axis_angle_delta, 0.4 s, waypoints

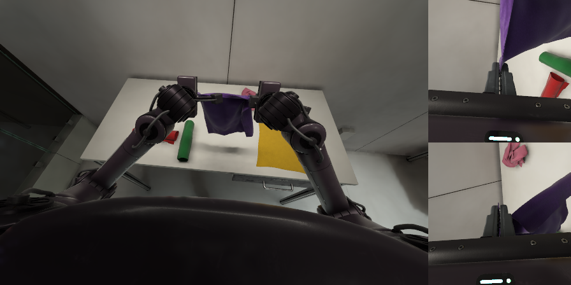R 520 -115 1277, 82 0 -57, -57 0 -82, 2. L 520 109 1279, 82 1 -57, -57 0 -82, 2. Base. Head 5 60. Camera 120 4 1639, 50 4 -87, 9 -100 0

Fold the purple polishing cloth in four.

right position: -0.1 0.0 0.1; rotation: -0.31 -0.94 -0.15 0.1; gripper: 0.0
left position: -0.1 0.1 0.1; rotation: 0.03 -0.96 -0.27 0.2; gripper: 0.0
base: 0.0 0.0 0.0
head: 0.1 -0.1
